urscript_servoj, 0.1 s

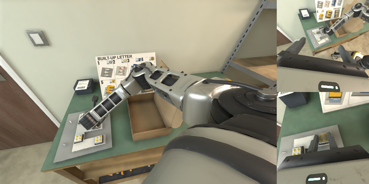R joints 76 22 -116 88 -153 79 122, 552 -167 36, 67 -38 -64, -50 -87 0, 31. L joints 58 49 -9 122 -77 97 -1, 378 172 420, 33 -70 -64, -91 -42 0, 110. Torso joints 463. Base. Head -44 40. Camera 98 -59 526, 55 -53 -64, -70 -72 0
servoj([1.3321, 0.3780, -2.0282, 1.5296, -2.6767, 1.3808, 2.1256]) # right
rq_move(184) # right
servoj([1.0129, 0.8499, -0.1588, 2.1240, -1.3511, 1.6959, -0.0106]) # left
rq_move(0) # left
set_torso([0.463])
set_base([0.000, 0.000, 0.0000])
set_head([-0.7717, 0.7016])

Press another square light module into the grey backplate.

servoj([1.3128, 0.3745, -2.0332, 1.4991, -2.6721, 1.3411, 2.1196]) # right
rq_move(255) # right
servoj([1.0210, 0.8442, -0.1694, 2.1125, -1.3568, 1.6977, -0.0140]) # left
set_torso([0.462])
set_base([0.000, 0.000, 0.0001])
